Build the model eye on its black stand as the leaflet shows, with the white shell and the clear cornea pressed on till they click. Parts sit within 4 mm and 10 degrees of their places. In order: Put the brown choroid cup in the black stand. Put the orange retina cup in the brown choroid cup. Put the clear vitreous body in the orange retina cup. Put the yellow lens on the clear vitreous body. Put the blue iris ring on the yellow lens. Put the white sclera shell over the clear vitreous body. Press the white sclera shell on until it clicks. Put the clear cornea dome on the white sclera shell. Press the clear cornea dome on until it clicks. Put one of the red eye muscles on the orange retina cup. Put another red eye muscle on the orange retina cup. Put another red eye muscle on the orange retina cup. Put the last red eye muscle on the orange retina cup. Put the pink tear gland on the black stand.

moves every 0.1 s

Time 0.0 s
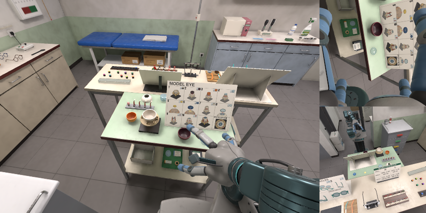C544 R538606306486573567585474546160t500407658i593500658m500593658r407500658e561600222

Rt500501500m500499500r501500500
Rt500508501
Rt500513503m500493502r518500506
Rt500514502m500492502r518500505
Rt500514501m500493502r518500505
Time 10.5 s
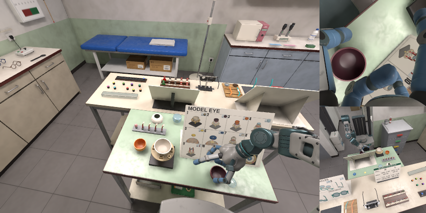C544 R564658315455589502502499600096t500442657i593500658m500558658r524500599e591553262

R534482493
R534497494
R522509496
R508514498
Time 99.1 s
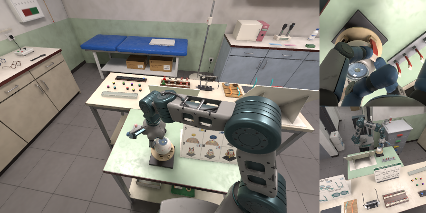C544 R494644342499600508516492598010t500487657i626500636m500516659r524500598e551558296

R500505500
hold
hold
R500500500
hold
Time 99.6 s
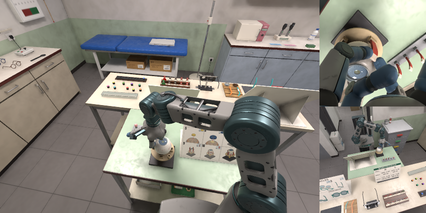C544 R494646342499600508516492598010t500487657i626500636m500516659r524500598e550558297

Rt500493499m500505500
hold
Rt500493499m500505500
Rt500494501m500504500
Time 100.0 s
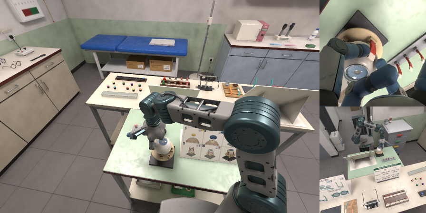C544 R494646342499600508516492598022t500480656i626500636m500521659r524500598e550558297

Rt500497501m500502499
Rt500499501
hold
hold
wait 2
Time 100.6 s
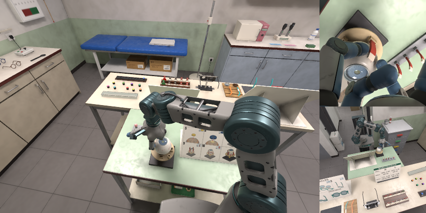C544 R494646342499600508516492598025t500478657i626500636m500522658r524500598e550558297

R500488500
R500478503
R497478518499500500500
R493486534498500499500
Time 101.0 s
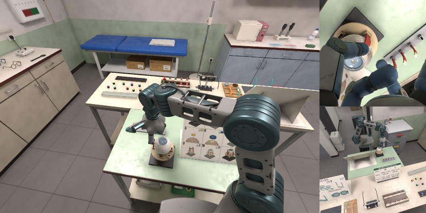C544 R493638347499600508516493598025t500478657i626500636m500522658r524500598e550558298

R491500546497500499500e479516531
R491512550497500499500e476522537
R492520551498500500500e477526539
R490523550498499500500e477525539
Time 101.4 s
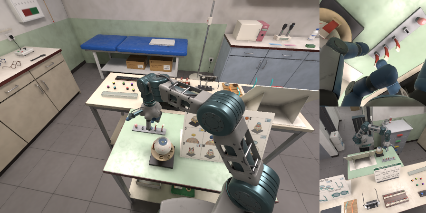C544 R489643367500600503516497599025t500478657i626500636m500522658r524500598e541566313

R491525548498500500500
R492526543498500500500
R494524531
R496519519
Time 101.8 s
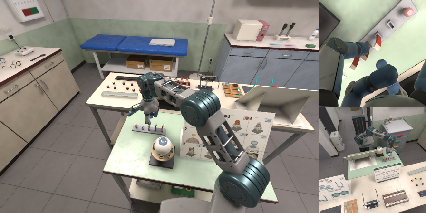C544 R487653382501600499515500599025t500478657i626500636m500522658r524500598e533576327

R499511508
hold
hold
hold
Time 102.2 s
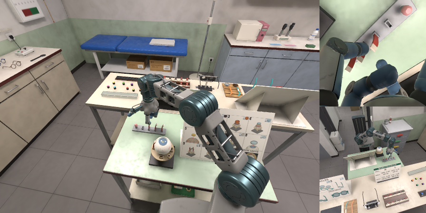C544 R486655384500600500515500599025t500478657i626500636m500522658r524500598e532578329

R499509500500502500500
R499519500500503500500
R499520500
R500515499500501500500
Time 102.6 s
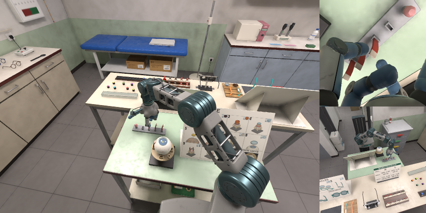C544 R486662384500600500518500598025t500478657i626500636m500522658r524500598e531580330

R500508500
R500503500
hold
hold
Rt500508500m500495500
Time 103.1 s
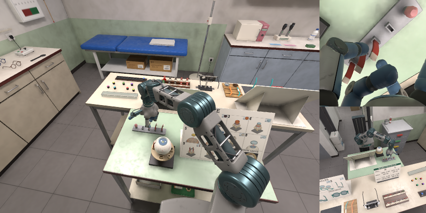C544 R486663384500600500519500598025t500478657i626500636m500522658r524500598e531580330

hold
Rt500507500m500495500
Rm500495500
Rt500501500
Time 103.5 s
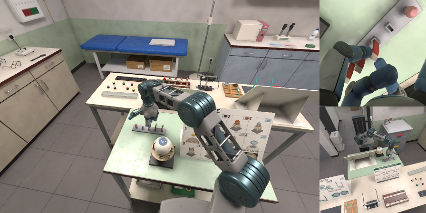C544 R486663384500600500519500598012t500486658i626500636m500517658r524500598e531580330

Rm500494499
Rt500502499m500493498
Rt500503499m500491497
Rt500504498m500491496
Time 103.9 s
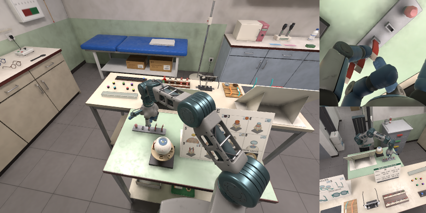C544 R486663384500600500519500598010t500485658i626500636m500514658r524500598e531580330

Rt500506497m500492496
Rt500507496m500495497
hold
R500499500
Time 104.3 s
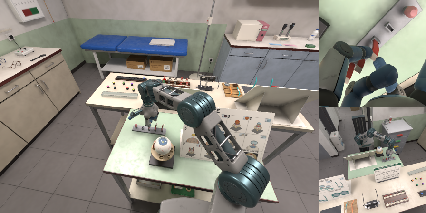C544 R486663384500600500519500598010t500486657i626500636m500515659r524500598e531580330

R501493500
R501487500500501500500
R501484498500505500500
R501484496500509499500
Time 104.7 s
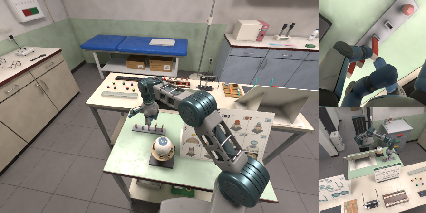C544 R486659384500600500521500598010t500487657i626500636m500516659r524500598e531578329

R501488494499513499500
R500491493499517498500
R501495493499519498500e500499496
R501496492500519498500e499500496
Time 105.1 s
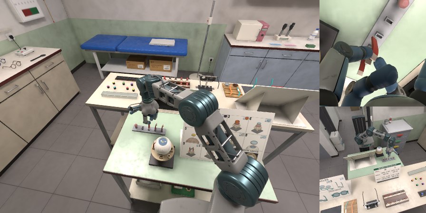C544 R487655381502600499543500590010t500487657i626500636m500516659r524500598e531577327

R502497492500519498500
R501497492499519498500
R502498493499519498500
R503498492499519498500
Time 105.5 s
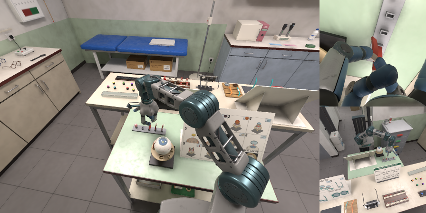C544 R487654378505600498564499577010t500487657i626500636m500516659r524500598e531576326

R503498491499519498500
R503498491499519498500
R505498491499519499500
R507497490499519499500
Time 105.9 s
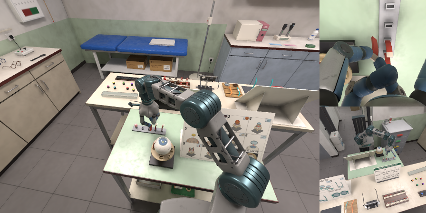C544 R489653374506600495585497553010t500487657i626500636m500516659r524500598e533574325

R509497489499519499500
R510496488499519499500
R514494485499519499500
R517491482499519498500e517491487
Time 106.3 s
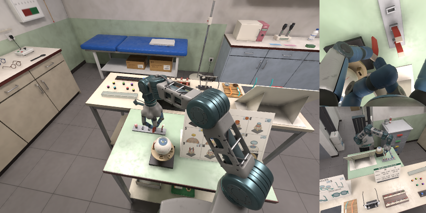C544 R492651369506600492595497530010t500487657i626500636m500516659r524500598e537571321

R520486480500520498500
R521482478500519499500
R522479476500518499500
R520479477500518498500
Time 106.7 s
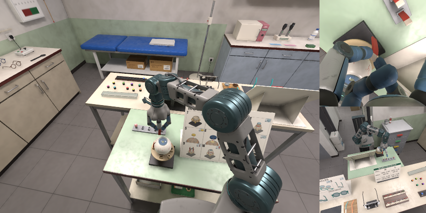C544 R501645360505599491600495502010t500487657i626500636m500516659r524500598e546564313

R515485480499514499500
R510493486499509499500
R505498493
hold
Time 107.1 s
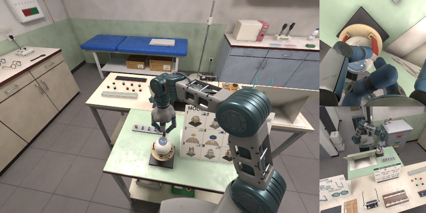C544 R506640353505599490599493485010t500487657i626500636m500516659r524500598e551561308

R500500500
hold
R500500500500501500500
R499502499500501499500
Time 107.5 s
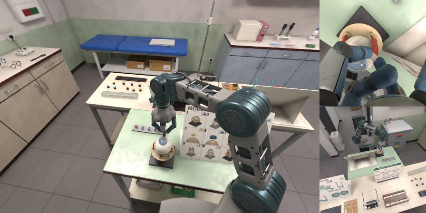C544 R506640353506599490598493484010t500487657i626500636m500516659r524500598e551561308

R499504498500500498500
R499505497500499498500
R499505497500500498500
R499505497500500498500
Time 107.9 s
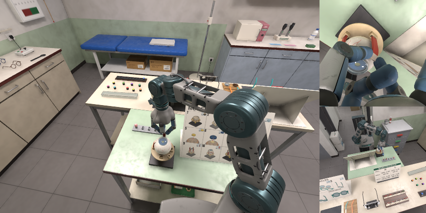C544 R506642352508599490598490484010t500487657i626500636m500516659r524500598e550561308

R499505498
R499506499
R500506500
R500506500
